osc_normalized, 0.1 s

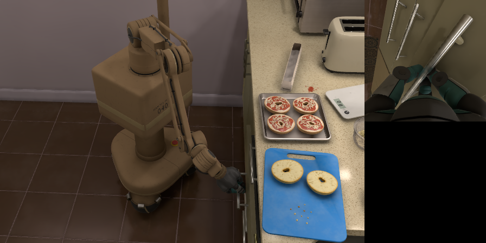R 701 -191 644, 54 39 -75, 61 43 67, 1, tips 0 -15 118, 8 5 119, -8 5 119. Camera 1292 -1218 2094, -48 56 -68, 77 63 -3

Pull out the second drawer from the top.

[-0.108, -0.077, 0.001, 0.000, 0.000, 0.000, 1.00, 0.000, -0.020, 0.020, 0.032, 0.019, 0.036, -0.032, 0.019, 0.036]
